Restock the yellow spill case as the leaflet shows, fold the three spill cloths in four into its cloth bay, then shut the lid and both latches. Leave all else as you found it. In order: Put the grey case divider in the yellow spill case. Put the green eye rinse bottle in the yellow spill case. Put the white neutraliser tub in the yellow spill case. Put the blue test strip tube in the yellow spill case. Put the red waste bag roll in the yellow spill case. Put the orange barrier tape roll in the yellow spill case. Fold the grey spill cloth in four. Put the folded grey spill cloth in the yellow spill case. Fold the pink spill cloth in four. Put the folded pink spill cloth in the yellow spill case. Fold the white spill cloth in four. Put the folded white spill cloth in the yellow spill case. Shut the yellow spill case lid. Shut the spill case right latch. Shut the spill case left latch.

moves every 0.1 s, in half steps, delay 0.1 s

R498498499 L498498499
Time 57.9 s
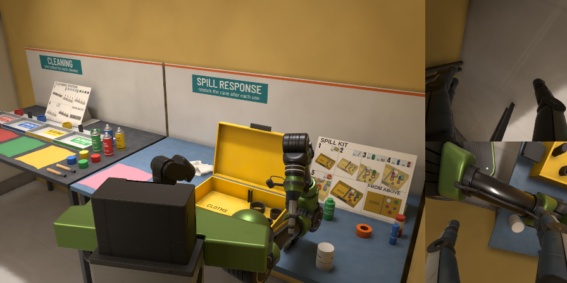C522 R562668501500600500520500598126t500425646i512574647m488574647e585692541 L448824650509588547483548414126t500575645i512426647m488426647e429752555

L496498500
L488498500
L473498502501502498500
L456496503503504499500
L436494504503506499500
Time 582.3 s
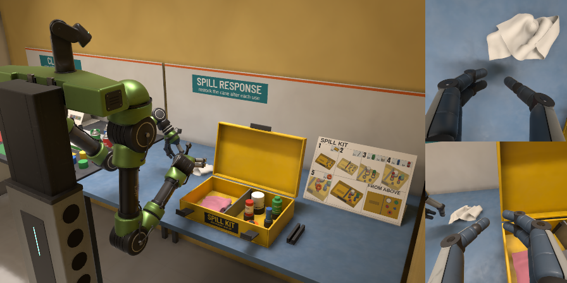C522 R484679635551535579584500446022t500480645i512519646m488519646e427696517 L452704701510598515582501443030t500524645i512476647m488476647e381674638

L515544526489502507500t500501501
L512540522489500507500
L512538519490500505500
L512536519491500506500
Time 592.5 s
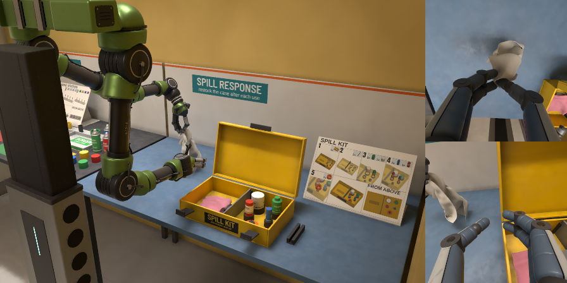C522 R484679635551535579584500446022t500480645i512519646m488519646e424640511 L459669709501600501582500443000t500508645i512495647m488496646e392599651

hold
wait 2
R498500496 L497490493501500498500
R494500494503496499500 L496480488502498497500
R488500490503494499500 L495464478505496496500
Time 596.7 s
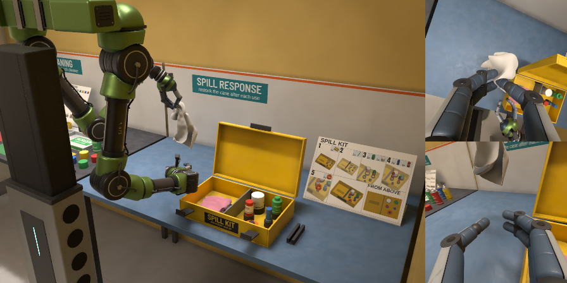C522 R464682624509521597600500491022t500480645i512519646m488519646e418639513 L456622666520593531594490467000t500508644i512495647m488496646e378631616

hold
hold
hold
hold
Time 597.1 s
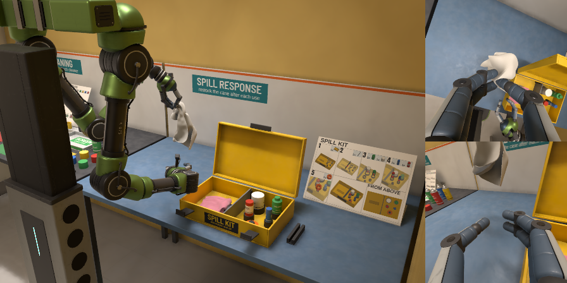C522 R464682624509521597600500491022t500480645i512519646m488519646e418639513 L456622666520593531594490467000t500508644i512494647m488496646e378631616

hold
hold
hold
hold
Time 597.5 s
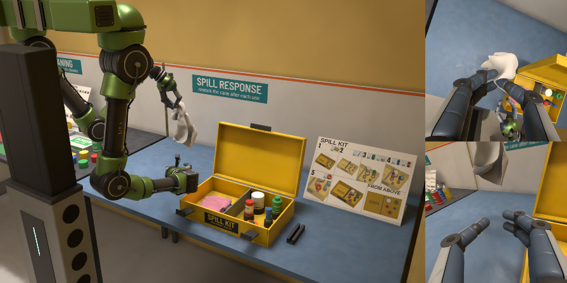C522 R464682624509521597600500491022t500480645i512519646m488519646e418639513 L456622666520593531594490467000t500508644i512494647m488496646e378631616

hold
R498496499501498491500t500494500i500505500m500506500
R499492502501496484500t500491500i500509500m500509500
R500484504501494472500
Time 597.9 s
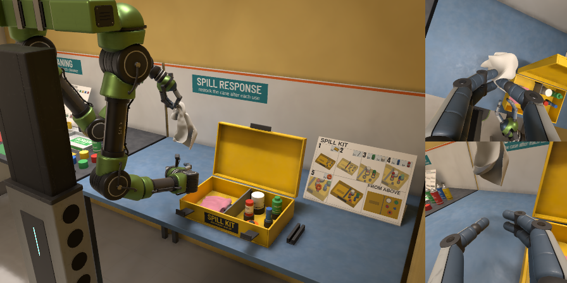C522 R464681624509520598600497492030t500476645i512523646m488523647e418639513 L456622666520593531594490467000t500508644i512494647m488496646e378631616

R500480507502492463500
R499478509502490456500
R499476509502488452500
R499476509502488452500
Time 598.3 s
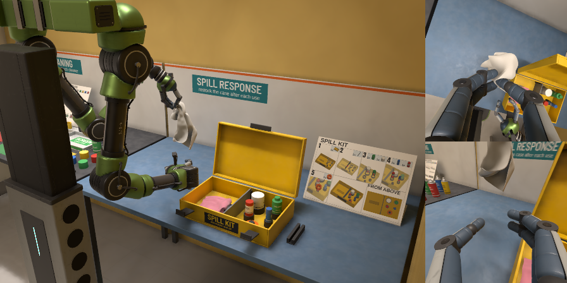C522 R465678626508517598597476496039t500471645i512528646m488528647e418639512 L456622666520593531594490467000t500508644i512494647m488496646e378631616

R501474510502488452500
R501474510502490452500
R501476510502490452500
R500476512502490452500
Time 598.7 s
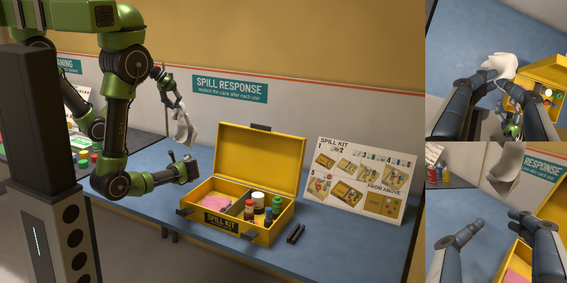C522 R465675627506514599588452502040t500471645i512528646m488528647e419639512 L456622666520593531594490467000t500508644i512494647m488496646e378631616

R500476512502488452500
R501476510502488452500
R501474510502488452500
R501474510502490452500
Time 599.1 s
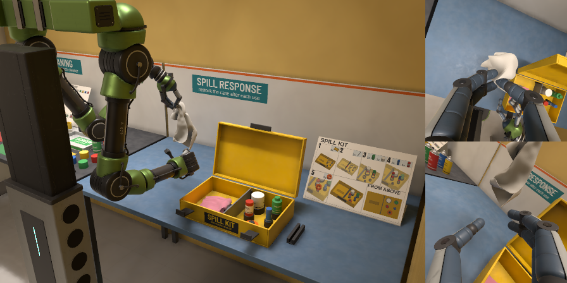C522 R465671629503512599572431506040t500471645i512528646m488528647e419639511 L456622666520593531594490467000t500508644i512494647m488496646e378631616

R501474510502490452500
R501476510502490452500
R498478511502490452500
R499478513505490451500
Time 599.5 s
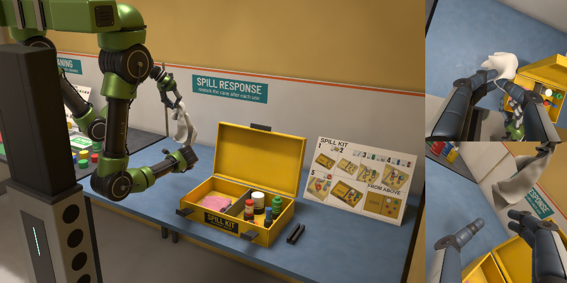C522 R465667631501510599552415509040t500471645i512528646m488528647e420639510 L456622666520593531594490467000t500508644i512494647m488496646e378631616

R499478513505490451500
R499480513505490451500
R499478513505492451500
R497480512505492451500
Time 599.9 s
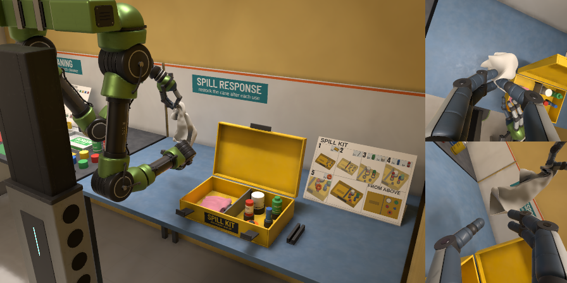C522 R465664633498508600528404508040t500471645i512528646m488528647e421639509 L456622666520593531594490467000t500508644i512494647m488496646e378631616

R497480512504492453500
R496482510502492459500
R497486508502494466500
hold
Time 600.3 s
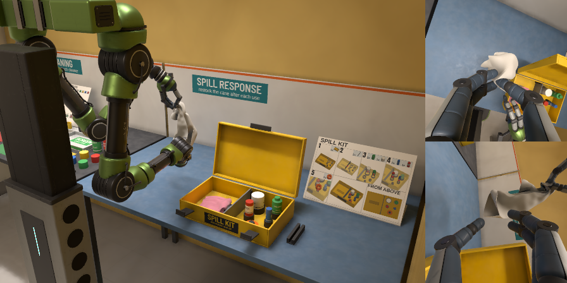C522 R465662635495507600504400507040t500471645i512528646m488528647e422639508 L456622666520593531594490467000t500508644i512494647m488496646e378631616

hold
R498496499
hold
hold
hold
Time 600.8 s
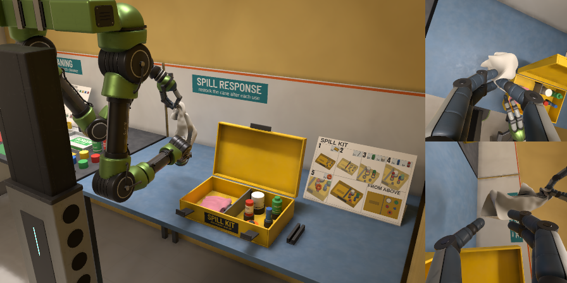C522 R465661636495507600500400507040t500471645i512528646m488528647e422639508 L456622666520593531594490467000t500508644i512494647m488496646e378631616

R499500513
R499500528
R498500541 L498498499
R497500546
R497502546
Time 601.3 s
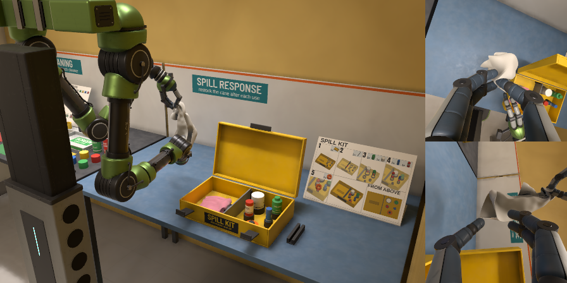C522 R465661640495507600500400507040t500471645i512528646m488528647e425640511 L456622666520593531594490467000t500508644i512494647m488496646e378631616

R497500543
R497500538
R498498534
R497500531
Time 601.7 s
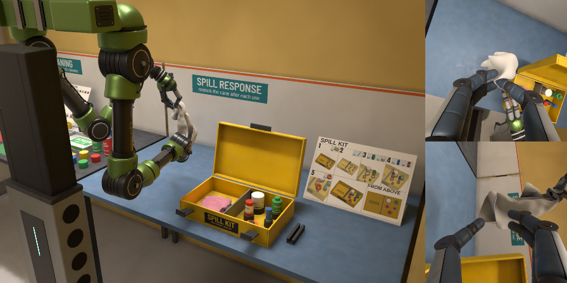C522 R465661647495507600500400507040t500471645i512528646m488528647e429641516 L456622667520593531594490467000t500508644i512494647m488496646e378631616

R496500528
hold
hold
hold
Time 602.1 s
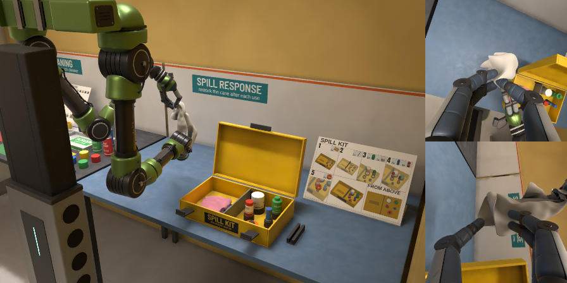C522 R465662651495507600500400507040t500471645i512528646m488528647e430642518 L456622667520593531594490467000t500508644i512494647m488496646e378631616

hold
R498498499t500504500i500497500m500496500
Rt500505500i500496500m500495500
hold
Rt500504500i500496500m500495500
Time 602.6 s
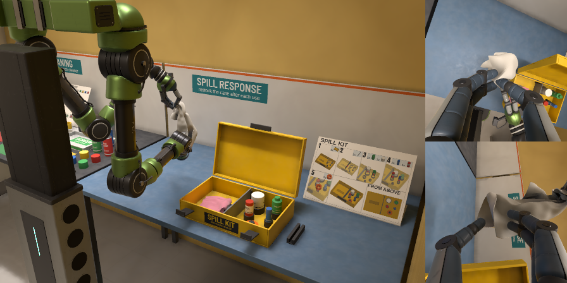C522 R465662651495507600500400507033t500475645i512525646m488524647e430642519 L456622666520593531594490467000t500508644i512494647m488496646e378631616

Rt500504500i500496500m500495500
Rt500504500i500496500m500495500
Rt500504500i500496500m500495500
Rt500504500i500496500m500495500
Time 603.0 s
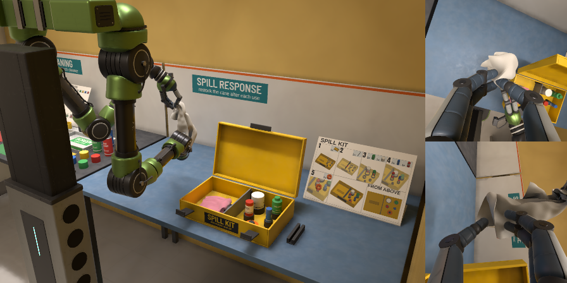C522 R465662651495507600500400507024t500479645i512521646m488519647e430642519 L456622667520593531594490467000t500508644i512494647m488496646e378631616

Rt500504500i500496500m500495500
Rt500504500i500496500m500495500
Rt500504500i500496500m500495500
Rt500504500i500496500m500495500
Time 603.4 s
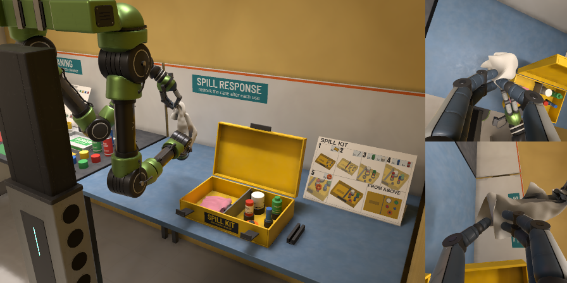C522 R465662651495507600500400507014t500484645i512517646m488514647e430642519 L456622667520593531594490467000t500508644i512494647m488496646e378631616

Rt500504500i500496500m500495500
Rt500504500i500496500m500495500
Rt500504500i500496500m500495500
Rt500504500i500496500m500495500
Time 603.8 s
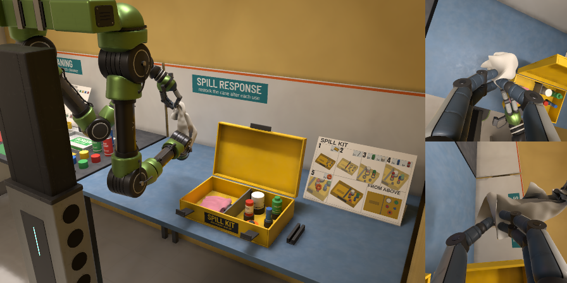C522 R465662651495507600500400507005t500488645i512512646m488508647e430642519 L456622667520593531594490467000t500508644i512494647m488496646e378631616

Rt500504500i500496500m500495500
Rt500505500i500496500m500494499
Rt500505500i500496500m500494499
Rt500506500i500496500m500495499
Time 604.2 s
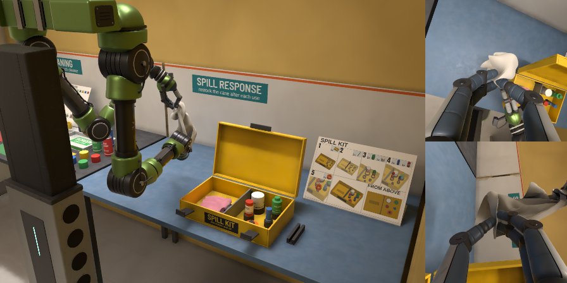C522 R465662651495507600500400507000t500492646i512509646m488505648e430642519 L456622667520593531594490467000t500508644i512494647m488496646e378631616

Rt500501499i500495500
Ri500494500m500496499
Ri500493499m500496498
Rt500507497i500496498m500494497
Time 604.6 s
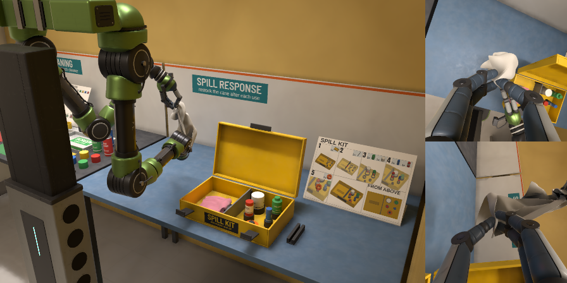C522 R465662651495507600500400507000t500491646i512505648m488504648e430642519 L456622667520593531594490467000t500508644i512494647m488496646e378631616

Rt500515493i500492495m500488494
Rt500522489i500486492m500483491
Rt500524487i500484491m500481490
hold
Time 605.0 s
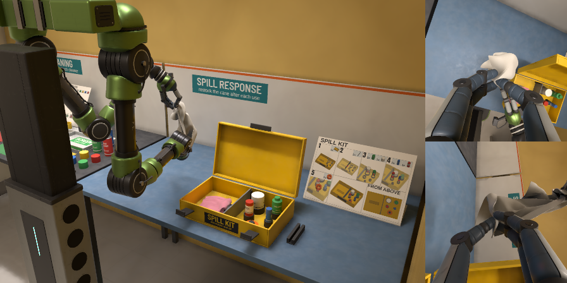C522 R465662651495507600500400507000t500493645i512504646m488504647e430642519 L456622667520593531594490467000t500508644i512495647m488496646e378631616

hold
Rt500521488
hold
hold
hold
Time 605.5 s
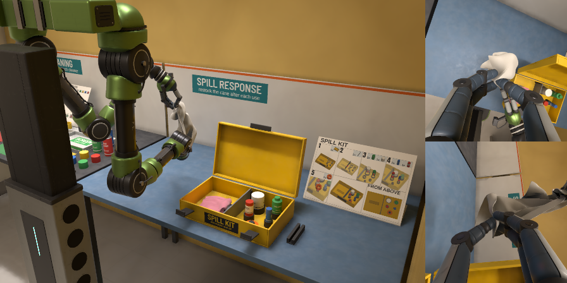C522 R465662651495507600500400507000t500494645i512503646m488504647e430642519 L456622667520593531594490467000t500508644i512494647m488496646e378631616

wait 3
Lt500482490i500516492m500513493
L497498498t500492495i500506496m500504497
Lt500509500i500489499m500487500
R498498499 L494498498501500498500t500520501i500479500m500478501
L493498500503502499500t500522502i500477501m500476501
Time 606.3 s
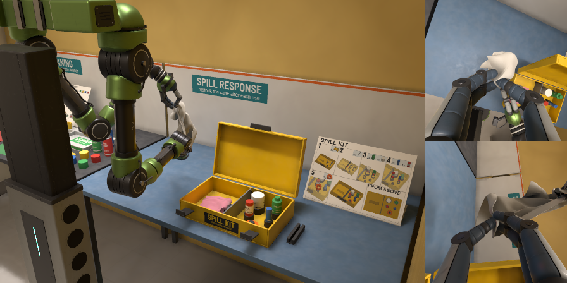C522 R465662651495507600500400507000t500494645i512503646m488504647e430642519 L456622666520593531594490467002t500511644i512491645m488491645e378631616

L491500499i500484501m500484501
R498496499 L491500499t500506500i500493500m500493500
L488500500503502499500
R498492499500502500500 L480500502504504498500
